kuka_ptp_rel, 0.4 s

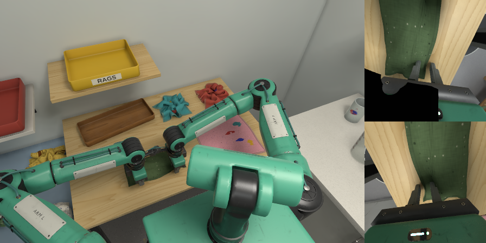R joints 95 24 -105 118 87 -76 4, 447 -34 14, 1 0 -100, 100 -1 1, 26. L joints 92 39 -101 124 86 -81 -4, 444 122 23, 0 0 -100, -100 0 0, 26. Torso joints 625. Base. Camera -68 157 921, 61 -27 -74, -39 -92 1

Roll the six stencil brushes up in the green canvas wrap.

R: PTP_REL {A1 0.04, A2 -0.08, A3 0.02, A4 -0.13, A5 -0.05, A6 -0.05, A7 -0.02}
R: GRIP(20.2)
L: PTP_REL {A1 -0.02, A2 -0.08, A3 0.08, A4 -0.17, A5 0.31, A6 -0.12, A7 -0.23}
L: GRIP(20.8)
